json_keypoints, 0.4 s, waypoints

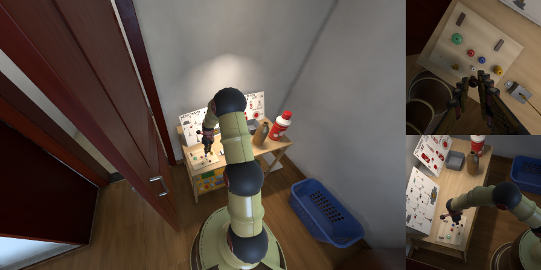R 601 -145 139, 1 0 -100, 54 -84 0, 17. Camera 51 155 1001, 61 -29 -74, -43 -90 0
{"arm": {"points": [600.6, -145.1, 258.9, 591.2, -129.0, 138.9, 611.3, -160.3, 138.9]}}

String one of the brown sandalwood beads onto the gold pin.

{"arm": {"points": [599.6, -285.5, 338.1, 591.5, -279.6, 218.1, 607.6, -291.5, 218.1]}}
